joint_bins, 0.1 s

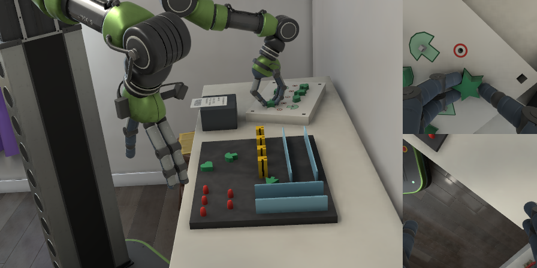R joints -8 58 17 6 -115 9, 666 -123 254, 0 0 -100, 100 0 0, 126, tips 0 -75 146, 12 74 147, -12 74 147. L joints 62 15 58 1 -110 2, 268 566 49, 3 5 -100, -44 -90 -6, 21, tips 0 19 144, 12 -19 147, -12 -18 147. Torso joints 824. Base. Camera 1334 -499 656, -73 53 -42, 63 77 -11

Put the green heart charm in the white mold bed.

128 128 128 128 128 128 255 128 128 128 128 128 128 128 128 128 127 117 150 133 126 135 59 128 130 128 128 126 128 128 125 128 128 128 128 128
